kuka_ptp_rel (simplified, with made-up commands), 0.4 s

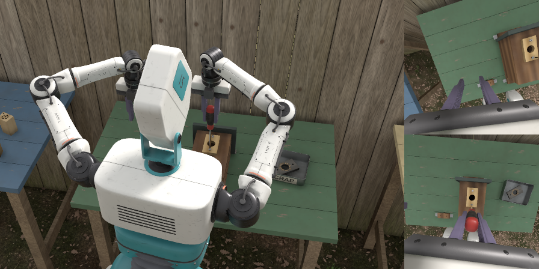R joints 110 11 -88 74 -72 101 -118, 480 -20 306, 0 0 -100, 6 -100 0, 29. L joints 118 50 -104 101 -72 94 50, 450 249 257, 0 0 -100, 0 -100 0, 46. Torso joints 330. Base. Camera -804 -384 1489, 69 21 -69, 30 -95 0

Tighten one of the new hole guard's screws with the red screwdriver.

R: PTP_REL {A1 -0.32, A2 0.80, A3 -1.87, A4 1.46, A5 0.45, A6 -2.55, A7 20.01}
R: GRIP(0.0)
L: PTP_REL {A1 -0.09, A2 -0.14, A3 -0.02, A4 -0.26, A5 0.00, A6 0.00, A7 -0.13}
